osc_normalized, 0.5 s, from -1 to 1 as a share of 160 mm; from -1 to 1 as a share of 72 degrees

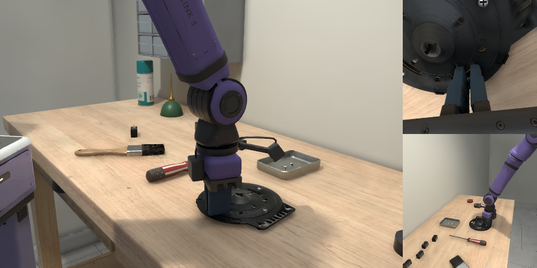R 790 102 20, 3 3 -100, 39 -92 -2, 7. Camera 836 -494 331, -12 95 -29, 99 13 1

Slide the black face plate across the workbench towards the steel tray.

[-0.025, 0.069, 0.000, 0.002, 0.000, -0.266, 1.00]
